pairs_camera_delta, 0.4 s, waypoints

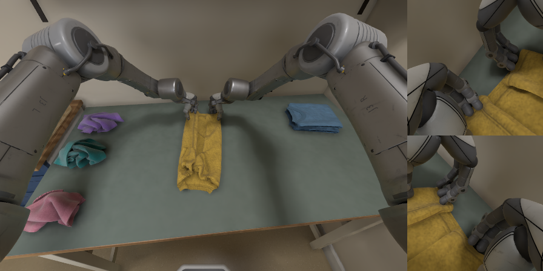R 60 -104 845, -1 67 74, -39 -69 62, 39, tips 14 23 134, 25 79 135, 7 78 136, -11 79 132. L -62 -107 849, 1 67 74, -39 69 -61, 39, tips 14 -23 134, 25 -78 136, 7 -78 135, -12 -79 132. Base. Head 0 46. Camera 1342, 0 -69 -72

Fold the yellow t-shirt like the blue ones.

R: position x=+0 y=+3 z=+4 rotation rx=+0.2 ry=-0.7 rz=-0.5 grip=-1 thumb thumb_x=+0 thumb_y=+1 thumb_z=+0 index index_x=+0 index_y=+0 index_z=+0 middle middle_x=+0 middle_y=+0 middle_z=+0 ring ring_x=+0 ring_y=-1 ring_z=+0 | L: position x=+0 y=+2 z=+3 rotation rx=-0.2 ry=+0.7 rz=+0.6 grip=-1 thumb thumb_x=+0 thumb_y=-2 thumb_z=+0 index index_x=+0 index_y=+1 index_z=+0 middle middle_x=+0 middle_y=+1 middle_z=+0 ring ring_x=+0 ring_y=+1 ring_z=+0 | base forward=+0 left=+0 turn_left=+0.0 | head pan=+0.3 tilt=-0.4
